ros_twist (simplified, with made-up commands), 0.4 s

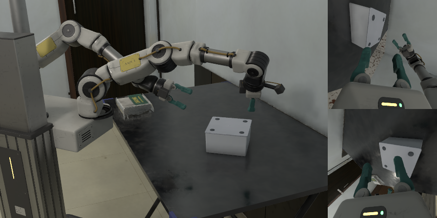R 248 -699 192, 54 19 -82, -78 -26 -57, 50. L 227 -462 176, 14 -92 -37, 6 -37 93, 50. Camera -1036 -1005 673, 83 42 -36, 43 -90 -4

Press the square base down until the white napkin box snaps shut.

finished: true
